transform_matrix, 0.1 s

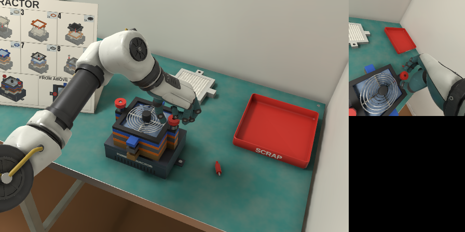R 451 -523 150, 1 0 -100, 53 -85 0, 34, tips 15 22 124, 24 72 125, 6 71 125, -10 40 66, -22 39 59. Base. Camera -125 -735 733, 68 25 -69, 39 -92 6
matrix: 0.850 0.527 0.013 0.451 0.527 -0.850 0.004 -0.523 0.013 0.003 -1.000 0.150; gripper: 0.034; thumb: 0.015 0.022 0.124; index: 0.024 0.072 0.125; middle: 0.006 0.071 0.125; ring: -0.010 0.040 0.066; little: -0.022 0.039 0.059
base: 0.000 0.000 0.000

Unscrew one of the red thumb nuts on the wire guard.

matrix: 1.000 0.014 0.000 0.452 0.014 -1.000 -0.002 -0.522 0.000 0.002 -1.000 0.150; gripper: 0.026; thumb: 0.015 0.027 0.124; index: 0.024 0.069 0.125; middle: 0.006 0.067 0.125; ring: -0.010 0.041 0.066
